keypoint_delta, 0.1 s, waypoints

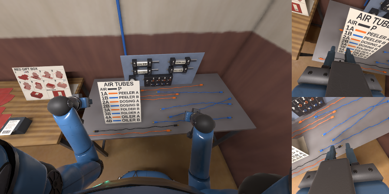R 264 595 342, 13 77 63, 98 1 -22, 32. L -337 523 381, -8 77 64, 99 0 13, 32. Base. Camera 1638, 0 78 62, 100 0 0

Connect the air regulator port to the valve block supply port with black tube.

R500500500 L501500501499500499499500499 B563448527
